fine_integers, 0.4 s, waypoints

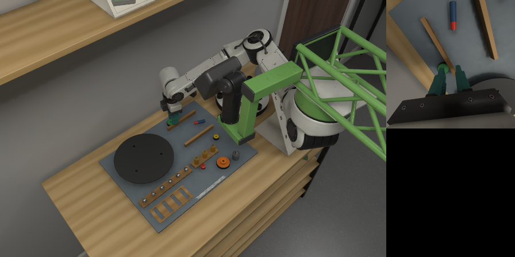R 851 160 64, 0 0 -100, -99 12 0, 26. Base. Camera 13 558 1120, 55 -32 -77, -52 -85 -1
85053,16007,6415,-20814,23502,47,2590,0,0,0

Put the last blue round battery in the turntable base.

85150,15942,5974,-20567,23688,22,2590,0,-6,2
